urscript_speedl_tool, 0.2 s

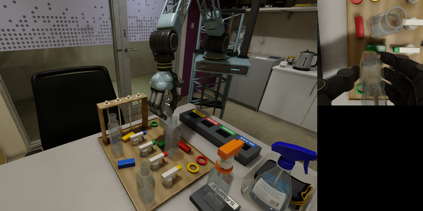R 37 346 603, 6 99 -11, -84 -1 -54, 32, tips 0 -27 174, 30 26 177, 0 28 178, -30 26 177. Base. Camera 508, 1 47 88, 100 -2 0

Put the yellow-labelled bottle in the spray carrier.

speedl(in_tool([-0.084, -0.274, 0.008, 0.01, 0.01, -0.03]), a=5)
rq_move(226)
set_thumb([0.000, 0.000, 0.000])
set_index([0.000, 0.000, 0.000])
set_middle([0.000, 0.000, 0.000])
set_ring([0.000, 0.000, 0.000])
set_base([0.000, 0.000, 0.00])
